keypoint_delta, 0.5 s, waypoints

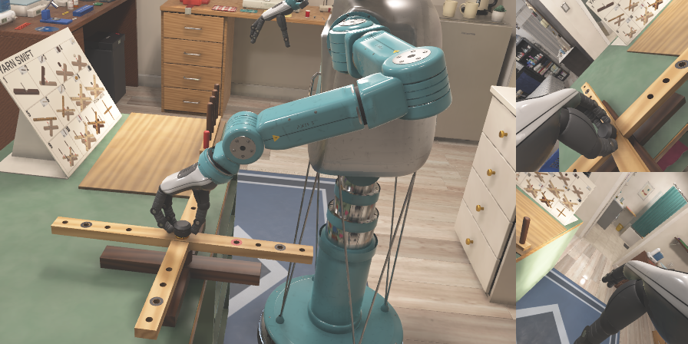R 75 420 1786, 0 100 0, -98 0 19, 96, tips 15 -12 123, 21 106 124, 4 106 125. L -95 535 813, 0 100 0, 99 0 -17, 27, tips 15 -25 125, 24 -66 126, 6 -68 125. Base. Camera 1436, 4 46 89, 100 -8 0

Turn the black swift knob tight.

R500500500500500500500500500t500500500i500500500 L501504500475499491524499508t503468488i498515495m499516494 B500500500
